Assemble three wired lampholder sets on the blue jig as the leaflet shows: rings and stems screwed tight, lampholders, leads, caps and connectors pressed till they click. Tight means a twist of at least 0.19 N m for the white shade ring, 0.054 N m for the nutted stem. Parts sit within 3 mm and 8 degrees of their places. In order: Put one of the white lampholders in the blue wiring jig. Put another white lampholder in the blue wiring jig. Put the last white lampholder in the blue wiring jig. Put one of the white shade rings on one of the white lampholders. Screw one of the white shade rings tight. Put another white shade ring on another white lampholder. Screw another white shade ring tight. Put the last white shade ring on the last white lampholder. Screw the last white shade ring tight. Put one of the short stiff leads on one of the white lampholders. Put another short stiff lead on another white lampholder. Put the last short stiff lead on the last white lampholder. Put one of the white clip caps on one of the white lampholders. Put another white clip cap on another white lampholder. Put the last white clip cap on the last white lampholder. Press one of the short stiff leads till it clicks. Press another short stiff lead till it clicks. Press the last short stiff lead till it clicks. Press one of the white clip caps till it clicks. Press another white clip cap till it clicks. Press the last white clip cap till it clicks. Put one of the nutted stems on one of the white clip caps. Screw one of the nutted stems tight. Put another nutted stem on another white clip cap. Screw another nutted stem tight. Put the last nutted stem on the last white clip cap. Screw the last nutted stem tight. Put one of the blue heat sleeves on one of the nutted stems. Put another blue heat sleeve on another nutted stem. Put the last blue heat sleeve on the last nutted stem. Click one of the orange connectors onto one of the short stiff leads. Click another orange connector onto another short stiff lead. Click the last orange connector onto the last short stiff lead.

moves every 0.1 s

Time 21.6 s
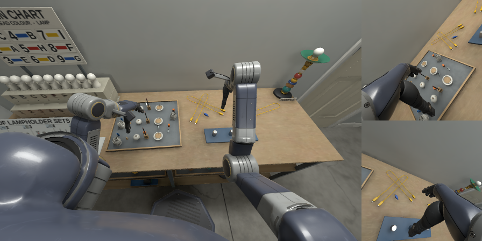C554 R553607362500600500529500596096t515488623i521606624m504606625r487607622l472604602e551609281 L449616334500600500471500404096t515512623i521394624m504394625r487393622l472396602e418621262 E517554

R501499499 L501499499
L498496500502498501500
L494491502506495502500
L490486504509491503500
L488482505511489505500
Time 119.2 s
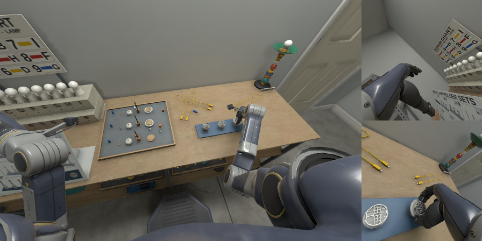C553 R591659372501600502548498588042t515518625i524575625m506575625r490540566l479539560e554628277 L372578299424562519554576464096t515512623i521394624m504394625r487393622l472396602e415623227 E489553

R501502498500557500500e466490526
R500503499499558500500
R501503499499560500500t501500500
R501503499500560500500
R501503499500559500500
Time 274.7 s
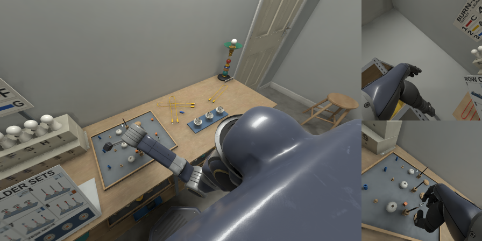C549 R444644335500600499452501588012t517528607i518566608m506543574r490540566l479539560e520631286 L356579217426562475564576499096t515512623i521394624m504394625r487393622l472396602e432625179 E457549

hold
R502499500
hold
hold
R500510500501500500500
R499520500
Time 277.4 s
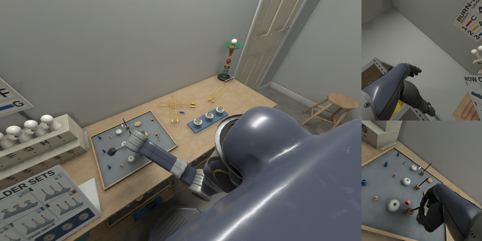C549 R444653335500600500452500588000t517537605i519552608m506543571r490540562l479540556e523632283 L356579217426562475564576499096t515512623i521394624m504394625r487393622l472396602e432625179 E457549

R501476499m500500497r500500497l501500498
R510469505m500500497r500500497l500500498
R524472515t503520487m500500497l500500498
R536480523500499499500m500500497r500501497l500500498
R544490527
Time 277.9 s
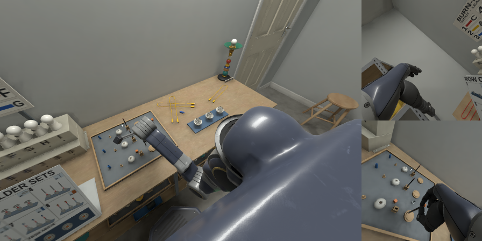C549 R454640343500600501451500587000t517537606i519552608m506543566r490540558l479540553e522632285 L356579217426562475564576499096t515512623i521394624m504394625r487393622l472396602e432625179 E457549

R547496529i504481484m500500497r500501498l500501498
R547497530
R547497530
R547497530500499500500i504481484m500502499r499501499l500501499
R547497530
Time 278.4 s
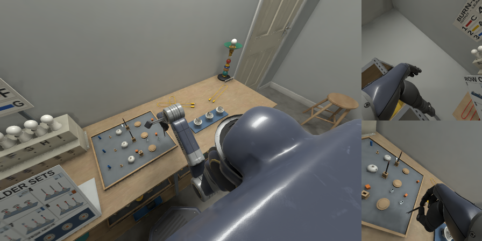C549 R480639359500600500450500587000t517537606i519552608m506544563r490541557l478541551e526632284 L356579217426562475564576499096t515512623i521394624m504394625r487393622l472396602e432625179 E457549

R547497530
R546497530r500502499
R546497530
R547497529
R547497529501499500500
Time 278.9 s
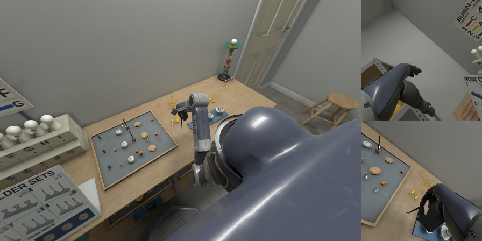C549 R505637376500600500450500587000t517537606i519552608m506545563r490543556l478542551e525631292 L356579217426562475564576499096t515512623i521394624m504394625r487393622l472396602e432625179 E457549

R547497530
R547497530
R546496529
R546496529
R547497529
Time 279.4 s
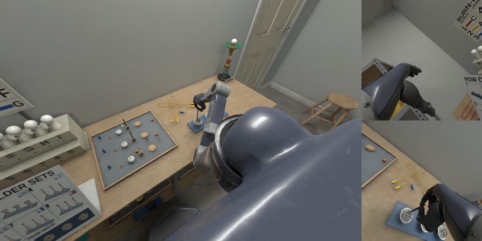C549 R530636393500600500449500586000t517537606i519552608m506545563r490543556l478542551e527625308 L356579217426562475564576499096t515512623i521394624m504394625r487393622l472396602e431625179 E457549

R546497529500499500500
R546496529
R546496529
R546497529501500499500
R546496529
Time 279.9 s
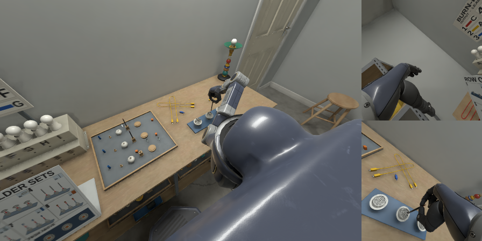C549 R554635410500600500448500585000t517537606i519552608m506545563r490543556l478542551e537614325 L356579217426562475564577499096t515512623i521394624m504394625r487393622l472396602e431625179 E457549

R546496528
R544496527
R536500522
R524506514501499499500
R512508507
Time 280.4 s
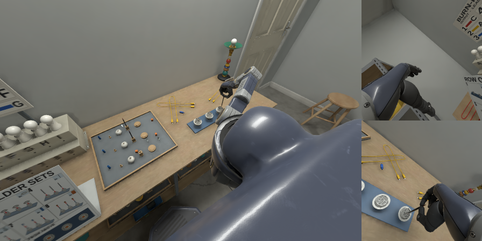C549 R573636422500600500447500585000t517537606i519552608m506545563r490543556l478542551e551597336 L356579217426562475564577499096t515512623i521394624m504394625r487393622l472396602e431625178 E457549

hold
hold
R499499499
hold
hold
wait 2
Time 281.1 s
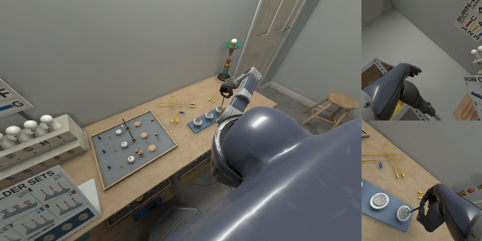C549 R573636422501600501447500585000t517537606i519552608m506545563r490543556l478542551e552596336 L356579217426562475564577499096t515512623i521394624m504394625r487393622l472396602e431625179 E457549

R499498498500500501500
hold
hold
hold
R499502500500503500500
R499504501500506500500
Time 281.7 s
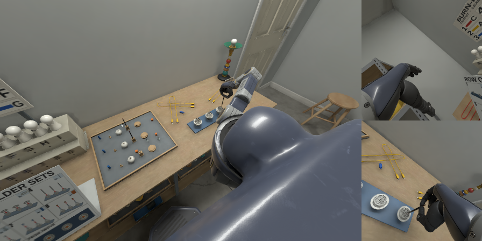C549 R573637423500600500449500586000t517537606i519552608m506545563r490543556l478542551e552596336 L356579217426562475564577499096t515512623i521394624m504394625r487393622l472396602e431625179 E457549

R499505502500507500500t504519488i505480483
R500505502500507500500
R500507500500505499500
R500508498
R500507495
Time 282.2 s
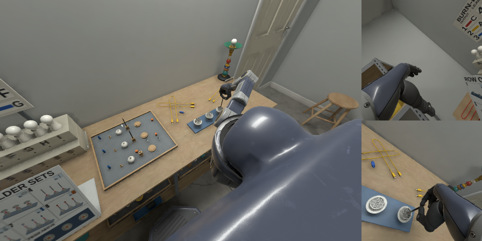C549 R573640424501600500457500590000t518537606i519552608m506545563r490543556l478542551e550599335 L356579217426562475564577499096t515512623i521394624m504394625r487393622l472396602e431625179 E457549

R501507492
R501508493
hold
R501508498499500500500
hold
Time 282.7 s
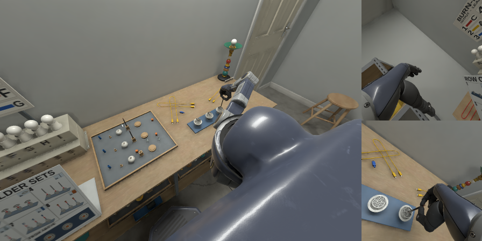C549 R573640423501600501458499591000t518537606i519552608m506545563r490543556l478542551e550601335 L356580217426562475564576499096t515512623i521394624m504394625r487393622l472396602e432625179 E457549

hold
hold
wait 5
R501500497
R501494497
R501490499500498500500
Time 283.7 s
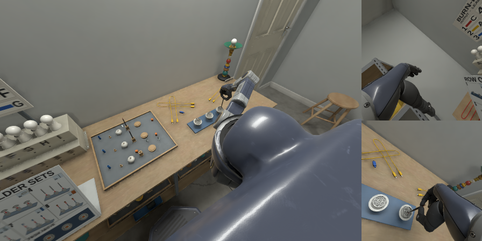C549 R573639422501600500457500590000t518537606i519552608m506545563r490543556l478542551e549601334 L356579217426562475564577499096t515512623i521394624m504394625r487393622l472396602e431625178 E457549

R500488500500496500500t502516492i504484487
R500491499500495500500t501511495i503487490m500500499r500501499l500501499
R499495499500494501500t501508496i503490492r500500499
R499497499500494501500
R500498499500495500500l501499500
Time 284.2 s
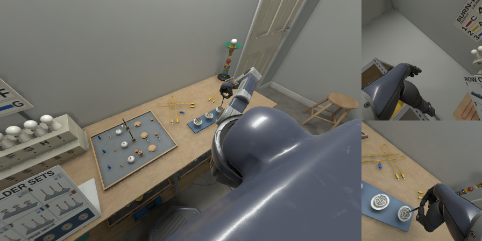C549 R573636422500600500448500586000t518536606i519552608m506545562r490543555l478543550e552597336 L356579217426562475564577499096t515512623i521394624m504394625r487393622l472396602e431625179 E457549

hold
hold
hold
R499502500500498500500
R499505501500495500500
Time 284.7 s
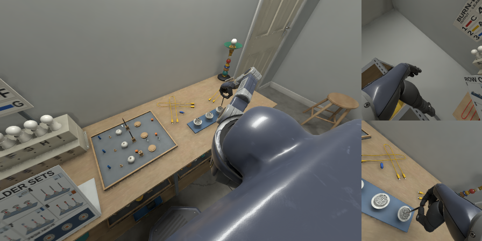C549 R573637422500600500445500584000t518536606i519552608m506545562r490543555l478542550e552596337 L356579217426562475564577499096t515512623i521394624m504394625r487393622l472396602e431625179 E457549

R499505501500494500500
R499505501501494500500
R499507500
R499507499
R501506496500500500500
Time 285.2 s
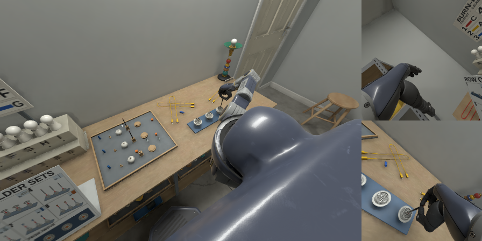C549 R572641423500600500440500580000t518536606i519552608m506545562r490543555l478542550e554593337 L356579217426562475564577499096t515512623i521394624m504394625r487393622l472396602e431625179 E457549

R502505495
R502503496
hold
hold
R500500498t500508497i502490493m500500501r500500501l500500501
Rt500509496i502489492
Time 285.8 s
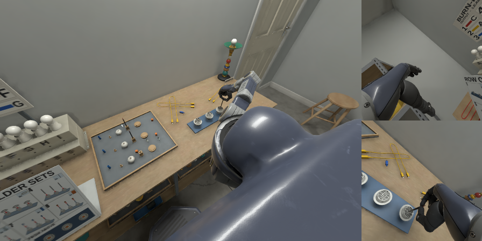C549 R573642422500600501440500580000t518536606i519552607m506545562r490543555l478542550e554594337 L356579217426562475564577499096t515512623i521394624m504394625r487393622l472396602e431625179 E457549

Rt501512495i503487491
Rt501510496i502490493
Rt500503499i500496498
Rt500499500i500501500
Rt500498500i500502500
